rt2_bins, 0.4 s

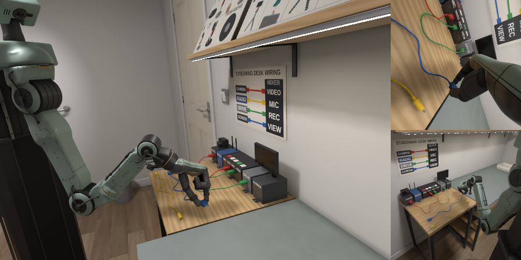R 585 170 62, 42 -23 -88, 50 87 1, 6, tips 19 39 149, 21 75 150, 9 54 77, -13 51 69. Base. Camera 939 -498 504, -45 86 -24, 89 44 -10

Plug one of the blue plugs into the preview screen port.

0 155 152 135 127 129 211 255 128 133 126 128 123 127 128 128 127 128 128 128 128 128 128
